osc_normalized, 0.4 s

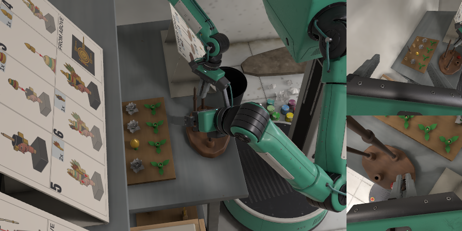R 384 -50 157, 32 20 -93, 52 -85 0, 8. L 532 309 522, 48 -69 -55, -86 -25 -44, 110. Camera 728 1007 1467, -13 -60 -79, -96 27 -5

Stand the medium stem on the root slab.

[-0.001, 0.001, 0.011, -0.004, -0.004, 0.002, 0.27, 0.000, 0.000, 0.000, 0.000, 0.000, 0.000, -1.00]
